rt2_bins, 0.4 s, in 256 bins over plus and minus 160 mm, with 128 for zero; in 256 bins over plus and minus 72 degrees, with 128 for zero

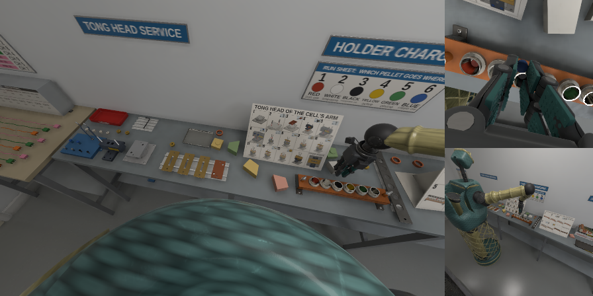R 579 -417 990, -1 -1 -100, 3 -100 1, 15. Base. Camera 121 16 1636, 57 14 -81, 23 -97 0

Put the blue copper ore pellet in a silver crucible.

0 109 53 122 128 128 127 227 128 128 128
